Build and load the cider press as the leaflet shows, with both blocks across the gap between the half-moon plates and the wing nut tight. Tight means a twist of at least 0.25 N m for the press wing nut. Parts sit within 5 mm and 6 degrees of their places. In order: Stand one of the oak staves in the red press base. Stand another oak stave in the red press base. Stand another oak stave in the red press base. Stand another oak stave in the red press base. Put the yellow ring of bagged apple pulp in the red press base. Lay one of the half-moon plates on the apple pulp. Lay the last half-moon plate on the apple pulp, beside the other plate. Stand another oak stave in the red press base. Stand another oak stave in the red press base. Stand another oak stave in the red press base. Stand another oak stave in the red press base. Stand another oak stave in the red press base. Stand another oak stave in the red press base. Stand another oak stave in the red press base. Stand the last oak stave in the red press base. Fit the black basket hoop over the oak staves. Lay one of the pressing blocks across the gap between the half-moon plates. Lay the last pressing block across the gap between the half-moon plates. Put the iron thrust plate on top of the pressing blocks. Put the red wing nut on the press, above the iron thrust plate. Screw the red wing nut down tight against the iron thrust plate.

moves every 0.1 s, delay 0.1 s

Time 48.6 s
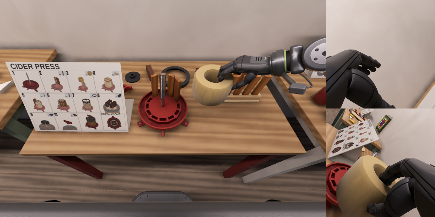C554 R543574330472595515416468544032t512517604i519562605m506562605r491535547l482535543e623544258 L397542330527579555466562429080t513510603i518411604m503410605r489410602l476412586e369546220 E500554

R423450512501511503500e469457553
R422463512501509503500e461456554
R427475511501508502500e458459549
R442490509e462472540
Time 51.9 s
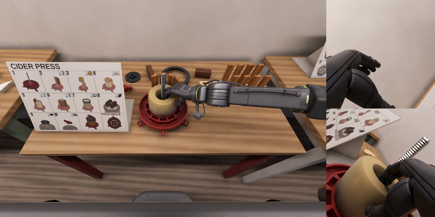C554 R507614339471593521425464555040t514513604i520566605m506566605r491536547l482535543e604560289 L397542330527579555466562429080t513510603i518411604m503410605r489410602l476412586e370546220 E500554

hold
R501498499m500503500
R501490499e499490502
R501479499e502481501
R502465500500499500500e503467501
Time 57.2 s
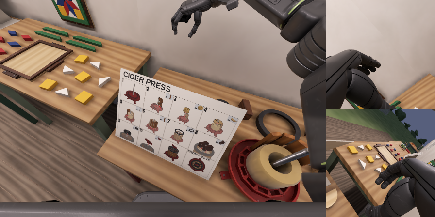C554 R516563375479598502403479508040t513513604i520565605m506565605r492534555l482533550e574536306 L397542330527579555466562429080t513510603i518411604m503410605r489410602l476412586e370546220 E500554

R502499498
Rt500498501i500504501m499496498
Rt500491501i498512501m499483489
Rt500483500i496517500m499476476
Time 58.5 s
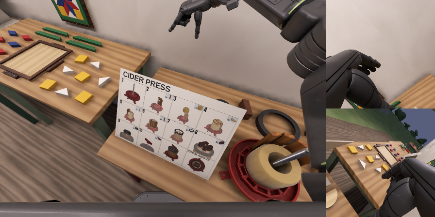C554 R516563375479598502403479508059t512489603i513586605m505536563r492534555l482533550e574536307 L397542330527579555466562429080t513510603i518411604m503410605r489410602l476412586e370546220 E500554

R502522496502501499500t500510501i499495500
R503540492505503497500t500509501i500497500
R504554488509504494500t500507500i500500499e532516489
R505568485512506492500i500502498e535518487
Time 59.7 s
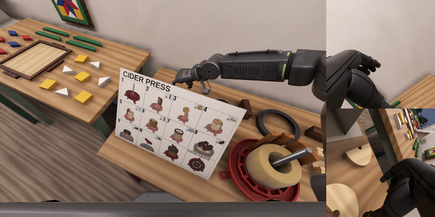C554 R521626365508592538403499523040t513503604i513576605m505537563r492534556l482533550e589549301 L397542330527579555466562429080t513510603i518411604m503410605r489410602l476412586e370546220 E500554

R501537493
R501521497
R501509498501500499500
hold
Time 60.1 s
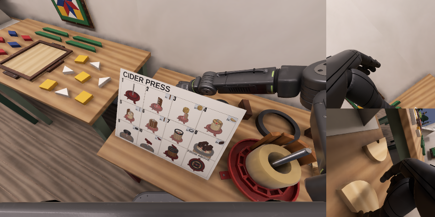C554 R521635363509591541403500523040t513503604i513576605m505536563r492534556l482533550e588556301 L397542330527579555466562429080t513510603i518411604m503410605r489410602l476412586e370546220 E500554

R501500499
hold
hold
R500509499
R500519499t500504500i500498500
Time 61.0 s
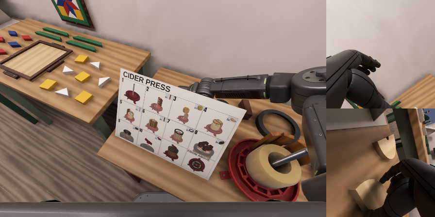C554 R521643363510591541403500523035t512508604i513573605m505536563r492534556l482533550e587561302 L397542330527579555466562429080t513510603i518411604m503410605r489410602l476412586e370546220 E500554

Rt501509500i501490500m500500498r500500498l500500499
Rt501511500i501489500m500500497l500500498
Rt501512499i500488499r500500497l501500498
Rt501514499i500487499m500500497l501500498
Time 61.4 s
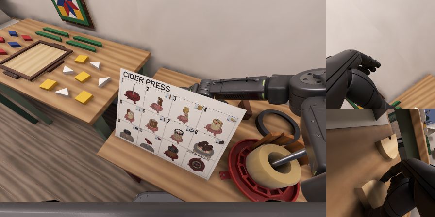C554 R521644363510591541403500523031t512509605i513570606m505536560r492534554l482533549e587562302 L397542330527579555466562429080t513510603i518411604m503410605r489410602l476412586e370546220 E500554

Rt501515498i500486498r500500498l501500498
Rt501516498i501484498m500500497r500500498l500500498
Rt502517498i502483498r500500498l500500498
Rt502518497i502482497m500500497r500500498l500500498
hold
Rt501519497i501481497m500500498r500501498l500501498
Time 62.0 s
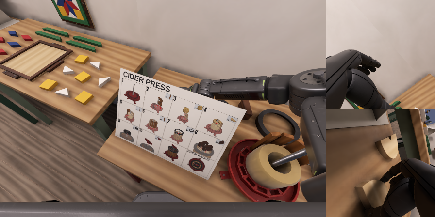C554 R521644363510591541403500523030t512510604i513569605m505537555r492533550l482533545e587562302 L397542330527579555466562429080t513510603i518411604m503410605r489410602l476412586e370546220 E500554

R501495499
R501485499e503490500
R501470499t502519497m500501499r500501499l500501499e505477500
R501453499e508466499
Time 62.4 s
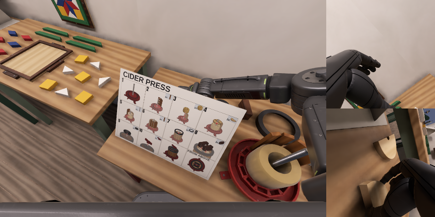C554 R521638363510591541403500523013t513521603i513557604m505537554r492535548l482535543e587559302 L397542330527579555466562429080t513510603i518411604m503410605r489410602l476412586e370546220 E500554

R501438499t501519496i502483497m500501499r500501499e510456496
R501425498t500512498i501490498e512449492
R501416498t499492503i499507503m500499509r500499508l501498507e511445489
R501425497t499494504i499505504e510455488
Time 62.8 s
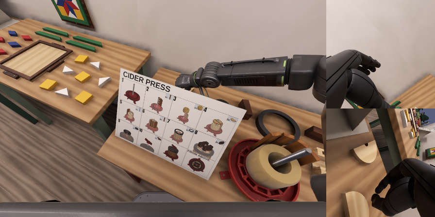C554 R521617364510590541403500524000t514532602i514549603m505537555r492535550l482534545e591544300 L397542330527579555466562429080t513510603i518411604m503410605r489410602l476412586e370546220 E500554

R501450497500500501500t499496503i499503503e505471492
R501476498t500503500i500496500l500500502e502487496
R501492499500500500500t499506500i500493500e501498499
Rt500506500i501494500e499501501
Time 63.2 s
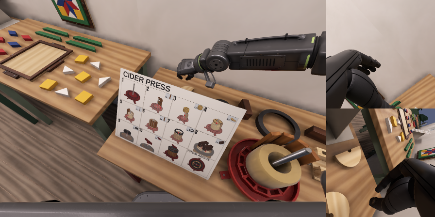C554 R521605363510591541403499524002t513529604i513550606m505537562r492534556l482533550e593536297 L397542330527579555466562429080t513510603i518411604m503410605r489410602l476412586e370546220 E500554

Ri501494500
Rt500505500i501494499
Rt500503499i500496499e497496501
Rt501509497i502489496m500500499r500500499l500500499e491485502
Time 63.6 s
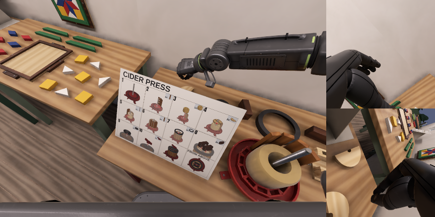C554 R521605363510591541403500524000t513534605i514544606m505537562r492534556l482533550e593536297 L397542330527579555466562429080t513510603i518411604m503410605r489410602l476412586e370546220 E500554

Rt501514495i502485494m500500497r500500497l500500498e484474503
Rt500505498i500495498l501500498e477465503
Rt500504499m500500497r500500498l501500498e474464502
Rm500500497r500500498l500500498e473467502
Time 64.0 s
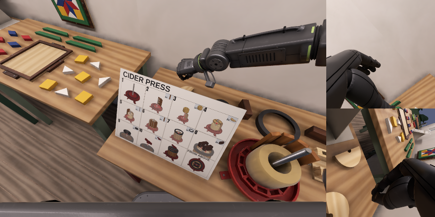C554 R521605363510591541403500523000t512535604i515543605m505537559r492534553l483533548e587526298 L397542330527579555466562429080t513510603i518411604m503410605r489410602l476412586e370546220 E500554

Rt501504499r500500498e479477501
Rt501504498m500500499l500501499
Rl500501499
Ri501496499
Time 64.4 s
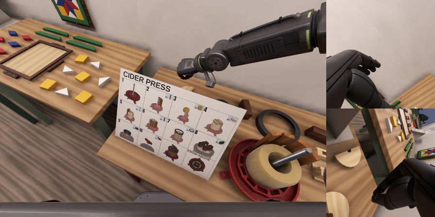C554 R521605363510590541403500524000t512534604i514543605m505537557r492534551l482534546e582520298 L397542330527579555466562429080t513510603i518411604m503410605r489410602l476412586e370546220 E500554

hold
hold
Rt501503499
R501501502500501500500t500501499i500499499m500500501
R502505510500504500500t500489502i499512502m500500502r500500501l500500501
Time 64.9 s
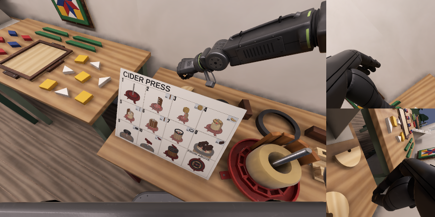C554 R521605363510591541403500524000t512534604i514543605m505537557r492534551l482534546e581520298 L397542330527579555466562429080t513510603i518411604m503410605r489410602l476412586e370546220 E500554

R503511515500508500500t500474501i499523502m500500504r500500502e487507509
R502519515500511500500t501470500i499531500m500500505l500500501e490515511
R501525513500512500500m500500503r500500502l500500501
R501527512501513501500t500490499l500500501
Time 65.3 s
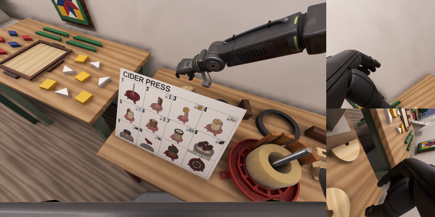C554 R522610368514591539406501533037t513506605i513573606m505537562r492534553l482534547e579525302 L397542330527579555466562429080t513510603i518411604m503410605r489410602l476412586e370546220 E500554

R503528512501514501500r500500502l500500501
R503539512501519501500l500500501e513563507
R503552513501524500500i499499499l500500501
R503554511501522500500t500501500l501499502
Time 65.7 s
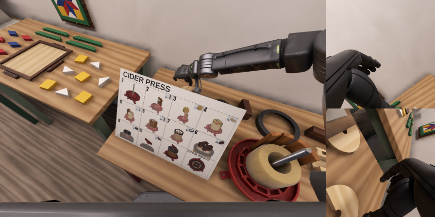C554 R522623372521591536414500551041t512502604i513576606m505537562r492534555l482534548e582543305 L397542330527579555466562429080t513510603i518411604m503410605r489410602l476412586e370546220 E500554

R503545507
R502529502501507500500
hold
hold
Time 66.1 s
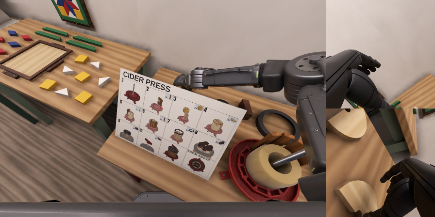C554 R522635374526591533421500562040t512503604i512575605m505537562r492534555l483533550e580556305 L397542330527579555466562429080t513510603i518411604m503410605r489410602l476412586e370546220 E500554

R501501499
hold
hold
hold
hold
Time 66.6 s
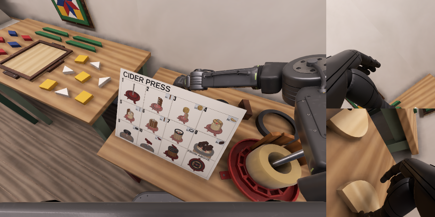C554 R523635374526591533421500562040t512503604i512575605m505537562r492534555l483533550e580556306 L397542330527579555466562429080t513510603i518411604m503410605r489410602l476412586e370546220 E500554

hold
R502499499
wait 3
R500510499
R500520499t500503500i500496500
R500525499t500505500i500493500
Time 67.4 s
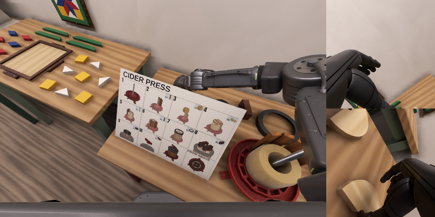C554 R523637374526591533421500562040t512503604i512575605m505537562r492534555l483533550e580558306 L397542330527579555466562429080t513510603i518411604m503410605r489410602l476412586e370546220 E500554

R501521499
R501513499t500504500i500494500
R502508498501500500500t500499500i501499500
Rt501506500i502491500
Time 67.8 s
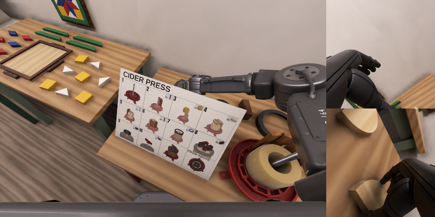C554 R523643374526591533421500562035t512506604i512571605m505537562r492534555l483533550e579563305 L397542330527579555466562429080t513510603i518411604m503410605r489410602l476412586e370546220 E500554

Rt501510500i501488500m500500498r500500498l500500498
Rt501512500i501488500m500500497
Rt502514499i501488499r500500497l500500498
Rt502515499i501487498m500500497l500500498
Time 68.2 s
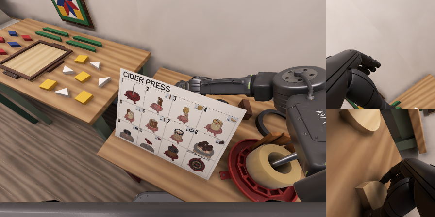C554 R523644374526590534421500562031t512508605i513567605m505537560r492534553l482533548e579563305 L397542330527579555466562429080t513510603i518411604m503410605r489410602l476412586e370546220 E500554

Rt502516498i501485497r500500498
Rt502517498i501484497m500500497r499500498l500500498
Rt502519498i501483497r499500498
Rt502520497i502482496m500500497r500500498l500501498
hold
R500495499r500501498l500501498
R500487499i502482497m500501498
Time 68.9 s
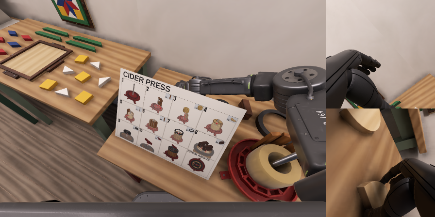C554 R523644374526590534421500562030t512509605i513566605m505537554r492534549l482534544e579563305 L397542330527579555466562429080t513510603i518411604m503410605r489410602l476412586e370546220 E500554

R501481499e503483501
R501478499
R501481499r500501499l500501499
hold
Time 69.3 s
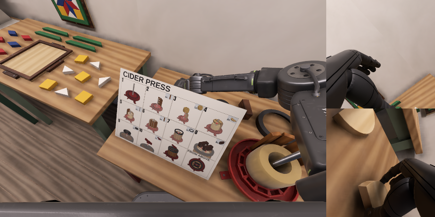C554 R523638374526590534421499562030t513510604i513567605m505538553r492535548l482534543e580557305 L397542330527579555466562429080t513510603i518411604m503410605r489410602l476412586e370546220 E500554

hold
hold
hold
R501489499
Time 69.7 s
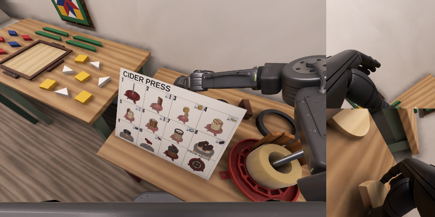C554 R523636374526590534421499562030t513510604i513567605m505538553r492536547l482535542e580556305 L397542330527579555466562429080t513510603i518411604m503410605r489410602l476412586e370546220 E500554

R501477499
R501461499
R501447499
R501432499e507451494
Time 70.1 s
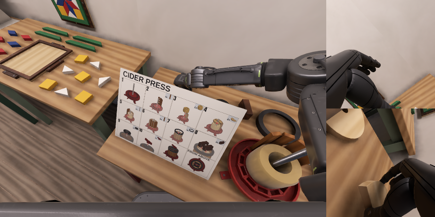C554 R523628374526590534421499562030t513510604i513567605m505538553r492536547l482535542e582549305 L397542330527579555466562429080t513510603i518411604m503410605r489410602l476412586e370546220 E500554

R501421499e505445492
R501419499e504445489
R501425499
R501440498
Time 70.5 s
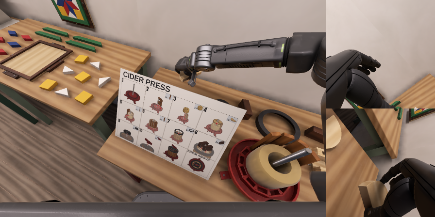C554 R523601374526590534421499562030t513510604i513567605m505538553r492536547l482535542e584533302 L397542330527579555466562429080t513510603i518411604m503410605r489410602l476412586e370546220 E500554

R500457498
R500475499
hold
R501495499
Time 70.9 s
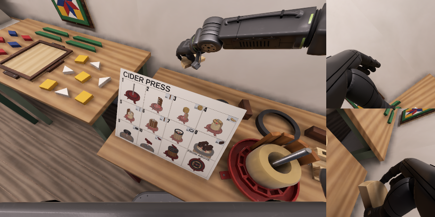C554 R523590374526590534421499562030t513510604i513567605m505538553r492536547l482535542e585527300 L397542330527579555466562429080t513510603i518411604m503410605r489410602l476412586e370546220 E500554

hold
hold
hold
B498497497
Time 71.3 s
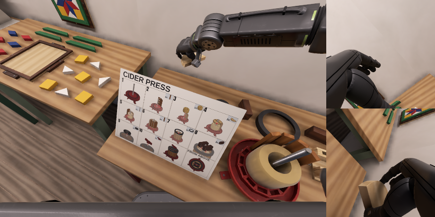C554 R523590374526590534421500562030t513510604i513567605m505538553r492536547l482535542e585527299 L397542330527579555466562429080t513510603i518411604m503410605r489410602l476412586e370546220 E500554

B493490487
Rt502519497i501481496r500501500 B485480473
B477470460
B470461449
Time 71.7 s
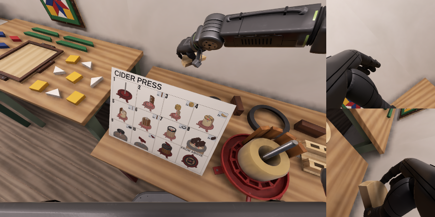C554 R524590373526590534421500562030t514509605i512566605m505538553r492536547l482535542e587527298 L398542330527579555466562429080t513510603i518411604m503410605r489410602l476412586e372545219 E500554

B464455440
B461451435
B460450433
B461452435
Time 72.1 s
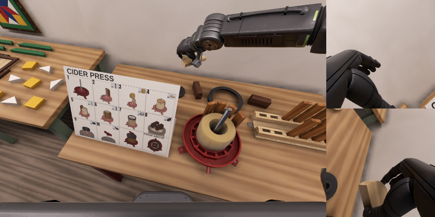C554 R523590373526590534421499562030t515509605i512566605m505538553r492536547l482535542e585527299 L397542330527579555466562429080t513510603i518411604m503410605r489410602l476412586e370546220 E500554

B464456439
Rt499519497 B470461448
B476469458
B484478471
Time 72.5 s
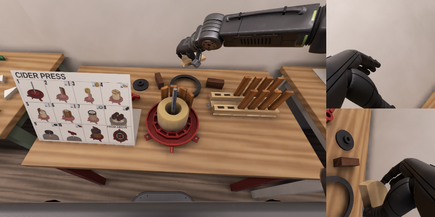C554 R522590374525591534421499562030t514509605i512566605m505538553r492536547l482535542e581527302 L397542330526579556466561429080t513510603i518411604m503410605r489410602l476412586e367546220 E500554

B492489485
hold
hold
hold
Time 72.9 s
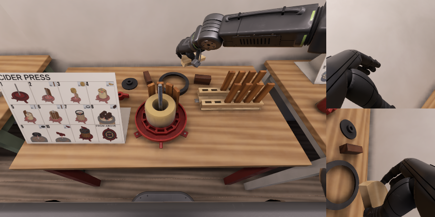C554 R523590374526590534421500562030t514509605i512566605m505538553r492536547l482535542e585527300 L397542330527579555466562429080t513510603i518411604m503410605r489410602l476412586e370546220 E500554

hold
hold
hold
Rt498519497
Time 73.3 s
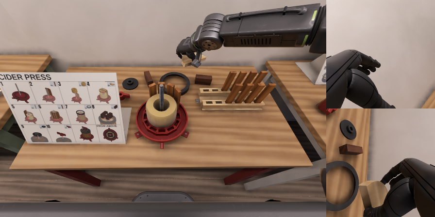C554 R523590374526590534421499562030t514509605i512566605m505538553r492536547l482535542e585527300 L397542330527579556466562429080t513510603i518411604m503410605r489410602l476412586e370546220 E500554

hold
hold
hold
hold
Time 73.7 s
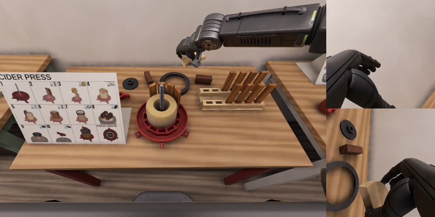C554 R523590374526590534421500562030t512510604i512566605m505538553r492536547l482535542e585527299 L397542330527579555466562429080t513510603i518411604m503410605r489410602l476412586e370546220 E500554

R491499497
R478498494
R459497487502501499500
R444495478503502498500e463491512
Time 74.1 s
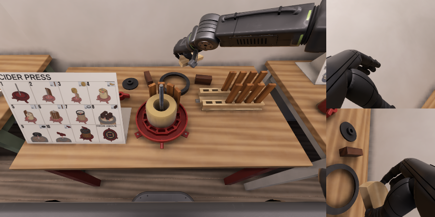C554 R517590372526590534421500562030t512510604i512566605m505538553r492536547l482535542e581527301 L397542330527579555466562429080t513510603i518411604m503410605r489410602l476412586e370546220 E500554

R435494465503503497500t501519497i503481496e455488512
R434494453504503497500e453486509
R439495441504503497500e454486506
R448496433504503498500e458485502
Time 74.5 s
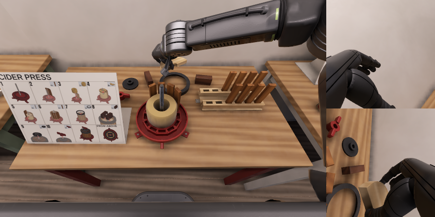C554 R496588359531588537424500565030t511509604i513566605m505538553r492536547l482535542e567522304 L397542330527579555466562429080t513510603i518411604m503410605r489410602l476412586e370546220 E500554

R462497431503502498500e464485499
R474498436502502498500
R487503451t503519497
R495508467
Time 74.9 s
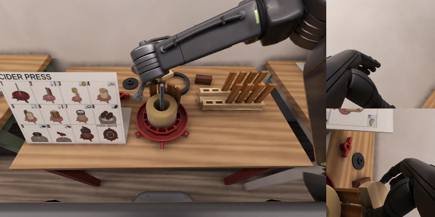C554 R484588338534586539425499567030t513509604i513566605m505538553r492536547l482535542e557518304 L397542330527579555466562429080t513510603i518411604m503410605r489410602l476412586e370546221 E500554

R502514484500501499500
R504518494
R504514498
R503508499
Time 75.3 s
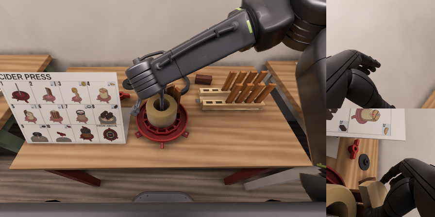C554 R485593335535586539426500567030t514509604i513566605m505538553r492536547l482535542e555520305 L397542330527579555466562429080t513510603i518411604m503410605r489410602l476412586e370546220 E500554

hold
hold
hold
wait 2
R502499500500502500500
